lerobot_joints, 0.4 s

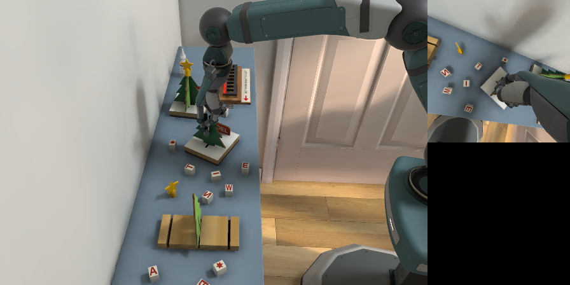R joints 0 26 77 77 16, 569 23 108, -58 16 -80, 77 -21 -60, 0, tips 33 81 93, 29 110 121, 5 39 68. Torso joints 490. Base. Camera 428 679 660, 19 -71 -67, -97 -25 -1
{"j1.pos": 0.1, "j2.pos": 26.1, "j3.pos": 77.1, "j4.pos": 76.5, "j5.pos": 15.5, "grip.pos": 0, "thumb_x.pos": 32.7, "thumb_y.pos": 80.6, "thumb_z.pos": 93.1, "index_x.pos": 28.7, "index_y.pos": 109.7, "index_z.pos": 121.2, "middle_x.pos": 5.3, "middle_y.pos": 39.4, "middle_z.pos": 68.3, "t1.pos": 489.6, "forward.pos": 0.0, "left.pos": 0.0, "turn_left.pos": 0.0}

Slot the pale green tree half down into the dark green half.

{"j1.pos": 0.1, "j2.pos": 25.6, "j3.pos": 74.7, "j4.pos": 79.4, "j5.pos": 15.5, "grip.pos": 0, "thumb_x.pos": 33.0, "thumb_y.pos": 78.8, "thumb_z.pos": 93.9, "index_x.pos": 28.8, "index_y.pos": 109.6, "index_z.pos": 121.1, "middle_x.pos": 5.4, "middle_y.pos": 39.7, "middle_z.pos": 63.9, "t1.pos": 489.6, "forward.pos": -0.1, "left.pos": 0.0, "turn_left.pos": 0.0}
